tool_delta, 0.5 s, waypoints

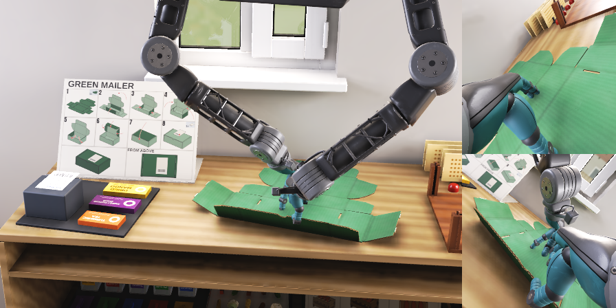R 161 802 1559, -2 96 27, -6 -27 96, 30, tips 16 16 107, 16 78 108, 6 44 74, -10 40 66. L 190 852 1732, 3 100 3, -73 4 -68, 96, tips 15 14 121, 24 -106 124, 6 -107 125, -10 -40 66. Base. Camera 867, 0 38 92, 100 -1 0

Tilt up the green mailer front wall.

R465508473510496519499t499500501i500500501m500500499r500499501 L497507518501500501494t504494501i500500500m503512503r500500500 B500500500
